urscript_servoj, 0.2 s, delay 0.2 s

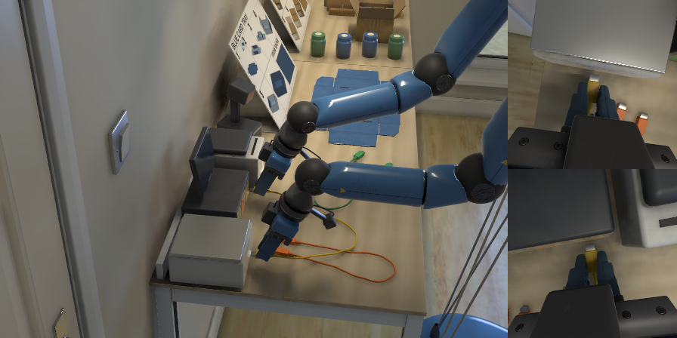R joints -22 27 56 -11 -60 26, 649 -25 51, 43 0 -90, 0 -100 0, 16. L joints 0 12 79 0 -66 1, 608 213 52, 43 0 -90, 1 -100 0, 16. Torso joints 768. Base. Camera 451 1416 1069, 12 -82 -55, -99 -15 0
servoj([-0.3837, 0.4786, 0.9758, -0.1877, -1.0510, 0.4458]) # right
rq_move(212) # right
servoj([-0.0085, 0.2161, 1.3721, -0.0084, -1.1456, 0.0250]) # left
rq_move(212) # left
set_torso([0.768])
set_base([0.000, 0.000, 0.0000])

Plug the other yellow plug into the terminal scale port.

servoj([-0.3767, 0.5235, 0.8986, -0.1877, -1.0184, 0.4444]) # right
rq_move(255) # right
servoj([-0.0066, 0.2539, 1.3200, -0.0074, -1.1326, 0.0231]) # left
rq_move(255) # left
set_base([0.000, 0.000, 0.0002])
